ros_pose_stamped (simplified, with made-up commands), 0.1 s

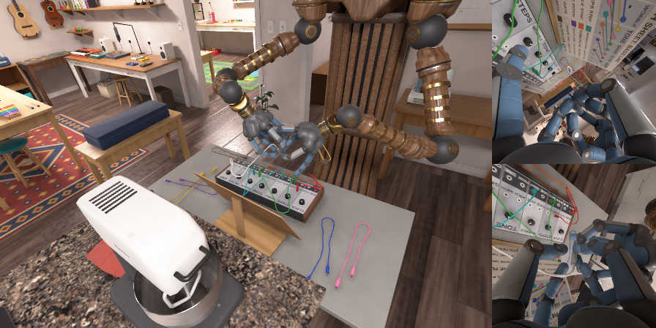R 614 -105 324, -24 52 -82, 40 82 41, 41, tips 0 -30 178, 31 0 179, 0 30 179, -30 0 179. L 609 -92 302, 34 -74 -58, 91 42 0, 4, tips 0 11 163, 116 0 177, 0 -13 163, -116 0 177. Base. Camera 1343 325 879, -62 -51 -59, -58 81 -9
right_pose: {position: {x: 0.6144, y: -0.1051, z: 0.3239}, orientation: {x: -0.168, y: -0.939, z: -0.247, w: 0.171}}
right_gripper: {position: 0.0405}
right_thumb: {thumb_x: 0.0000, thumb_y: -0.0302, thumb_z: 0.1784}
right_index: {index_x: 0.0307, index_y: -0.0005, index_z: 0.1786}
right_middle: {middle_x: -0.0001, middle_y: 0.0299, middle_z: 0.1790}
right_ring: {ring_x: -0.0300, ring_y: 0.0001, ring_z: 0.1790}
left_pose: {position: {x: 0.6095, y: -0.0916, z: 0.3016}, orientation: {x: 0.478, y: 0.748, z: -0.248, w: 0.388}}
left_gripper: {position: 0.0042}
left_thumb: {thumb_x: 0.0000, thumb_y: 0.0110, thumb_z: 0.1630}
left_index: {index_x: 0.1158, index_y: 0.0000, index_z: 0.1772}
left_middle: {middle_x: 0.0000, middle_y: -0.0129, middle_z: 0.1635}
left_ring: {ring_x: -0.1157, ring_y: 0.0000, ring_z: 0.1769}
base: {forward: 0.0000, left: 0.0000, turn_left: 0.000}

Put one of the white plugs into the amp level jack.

right_pose: {position: {x: 0.6144, y: -0.1052, z: 0.3238}, orientation: {x: -0.168, y: -0.939, z: -0.247, w: 0.171}}
right_gripper: {position: 0.0326}
right_thumb: {thumb_x: 0.0000, thumb_y: -0.0262, thumb_z: 0.1784}
right_index: {index_x: 0.0267, index_y: -0.0005, index_z: 0.1786}
right_middle: {middle_x: -0.0001, middle_y: 0.0244, middle_z: 0.1790}
right_ring: {ring_x: -0.0249, ring_y: 0.0001, ring_z: 0.1790}
left_pose: {position: {x: 0.6095, y: -0.0913, z: 0.3017}, orientation: {x: 0.478, y: 0.748, z: -0.248, w: 0.388}}
left_gripper: {position: 0.0000}
left_thumb: {thumb_x: 0.0000, thumb_y: -0.0130, thumb_z: 0.1380}
left_index: {index_x: 0.1154, index_y: 0.0000, index_z: 0.1774}
left_middle: {middle_x: 0.0000, middle_y: 0.0221, middle_z: 0.1265}
left_ring: {ring_x: -0.1154, ring_y: 0.0000, ring_z: 0.1770}
base: {forward: -0.0001, left: 0.0000, turn_left: 0.000}
